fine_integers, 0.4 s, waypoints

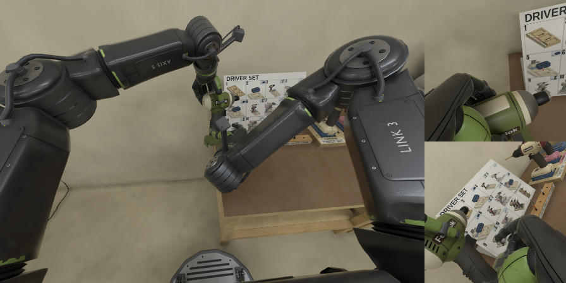R 484 -83 213, 89 32 -33, 31 -95 -6, 48, tips 16 3 125, 15 89 126, 6 44 74, -10 40 66, -21 39 60. L 566 -69 267, -10 -36 -93, -90 -36 24, 45, tips 15 -14 124, 21 -75 125, 3 -73 126, -12 -72 122, -27 -85 110. Base. Camera 106 -8 540, 70 -6 -71, -9 -100 0
48409,-8298,21308,-23607,-3290,-16634,4798,1553,349,12485,1518,8935,12571,620,4359,7423,-988,4013,6641,-2097,3883,6001,56550,-6887,26723,23203,-15175,1610,4493,1463,-1433,12433,2088,-7516,12532,340,-7336,12557,-1245,-7164,12153,-2731,-8500,10965,0,0,0

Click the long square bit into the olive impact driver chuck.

49021,-15299,20290,-25262,-5946,-13989,2473,1533,1987,12478,1516,7270,12574,627,4359,7497,-992,4019,6607,-2131,3845,6013,56420,-4796,27516,23190,-15149,1559,3027,1910,-5980,10849,2031,-4921,11824,411,-5845,12117,-1201,-6426,11988,-2733,-8498,10964,2,-10,0
